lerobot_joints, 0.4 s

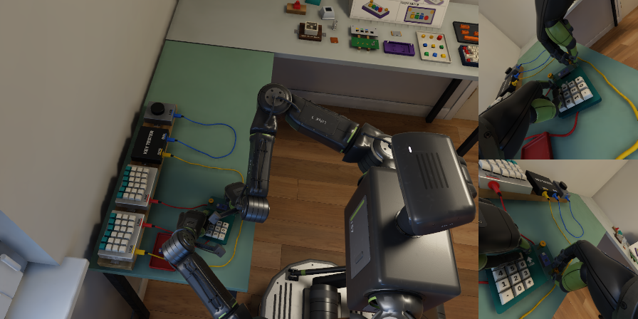R joints 98 24 -111 115 73 -106 155, 415 -146 48, 1 -3 -100, 44 -90 3, 6, tips 15 36 123, 24 57 125, 6 58 125, -10 43 56, -22 42 51. L joints 55 6 -47 68 75 -78 -51, 508 -64 12, -1 -11 -99, 6 99 -11, 0, tips 33 -78 94, 29 -110 121, 6 -40 64, -10 -38 59, -22 -38 55. Torso joints 395. Base. Camera 379 390 1140, 3 -55 -84, -99 -12 4
{"right_j1.pos": 98.1, "right_j2.pos": 23.9, "right_j3.pos": -111.3, "right_j4.pos": 115.4, "right_j5.pos": 72.9, "right_j6.pos": -105.8, "right_j7.pos": 154.5, "right_grip.pos": 6, "right_thumb_x.pos": 14.9, "right_thumb_y.pos": 36.1, "right_thumb_z.pos": 123.1, "right_index_x.pos": 23.7, "right_index_y.pos": 56.8, "right_index_z.pos": 125.1, "right_middle_x.pos": 6.0, "right_middle_y.pos": 57.7, "right_middle_z.pos": 124.7, "right_ring_x.pos": -10.1, "right_ring_y.pos": 43.1, "right_ring_z.pos": 55.8, "right_little_x.pos": -22.0, "right_little_y.pos": 41.8, "right_little_z.pos": 50.7, "left_j1.pos": 55.0, "left_j2.pos": 5.9, "left_j3.pos": -47.1, "left_j4.pos": 68.2, "left_j5.pos": 75.0, "left_j6.pos": -77.9, "left_j7.pos": -51.0, "left_grip.pos": 0, "left_thumb_x.pos": 33.1, "left_thumb_y.pos": -78.0, "left_thumb_z.pos": 94.4, "left_index_x.pos": 28.8, "left_index_y.pos": -110.1, "left_index_z.pos": 121.3, "left_middle_x.pos": 5.7, "left_middle_y.pos": -40.1, "left_middle_z.pos": 64.4, "left_ring_x.pos": -10.1, "left_ring_y.pos": -37.7, "left_ring_z.pos": 58.6, "left_little_x.pos": -22.2, "left_little_y.pos": -37.8, "left_little_z.pos": 54.5, "t1.pos": 394.6, "forward.pos": 0.0, "left.pos": 0.0, "turn_left.pos": 0.0}

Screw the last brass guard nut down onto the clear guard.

{"right_j1.pos": 103.5, "right_j2.pos": 17.1, "right_j3.pos": -118.3, "right_j4.pos": 104.7, "right_j5.pos": 90.8, "right_j6.pos": -102.3, "right_j7.pos": 169.1, "right_grip.pos": 0, "right_thumb_x.pos": 16.2, "right_thumb_y.pos": 49.3, "right_thumb_z.pos": 118.4, "right_index_x.pos": 22.6, "right_index_y.pos": 50.2, "right_index_z.pos": 122.3, "right_middle_x.pos": 5.6, "right_middle_y.pos": 50.5, "right_middle_z.pos": 121.7, "right_ring_x.pos": -10.3, "right_ring_y.pos": 43.3, "right_ring_z.pos": 55.7, "right_little_x.pos": -21.4, "right_little_y.pos": 41.5, "right_little_z.pos": 51.0, "left_j1.pos": 55.0, "left_j2.pos": 5.4, "left_j3.pos": -49.3, "left_j4.pos": 67.7, "left_j5.pos": 72.3, "left_j6.pos": -78.1, "left_j7.pos": -49.9, "left_grip.pos": 0, "left_thumb_x.pos": 33.0, "left_thumb_y.pos": -78.9, "left_thumb_z.pos": 94.5, "left_index_x.pos": 26.8, "left_index_y.pos": -96.1, "left_index_z.pos": 125.8, "left_middle_x.pos": 5.7, "left_middle_y.pos": -40.1, "left_middle_z.pos": 64.4, "left_ring_x.pos": -10.2, "left_ring_y.pos": -37.6, "left_ring_z.pos": 58.9, "left_little_x.pos": -22.0, "left_little_y.pos": -37.9, "left_little_z.pos": 54.4, "t1.pos": 394.8, "forward.pos": 0.0, "left.pos": 0.2, "turn_left.pos": 0.0}
